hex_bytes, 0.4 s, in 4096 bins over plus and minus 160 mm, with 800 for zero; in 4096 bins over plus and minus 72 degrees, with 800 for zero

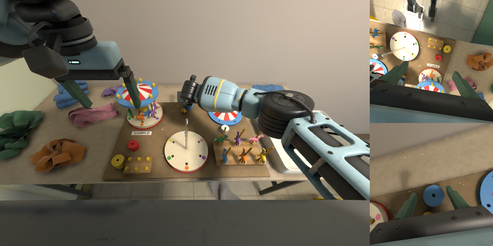R 17 471 540, -2 77 64, 100 2 0, 73. L -174 198 220, 0 100 0, -100 0 0, 110. Base. Head 0 51. Camera 536, 0 78 62, 100 0 0

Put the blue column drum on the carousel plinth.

74783B936800800800563800800800800800800000800800800800800
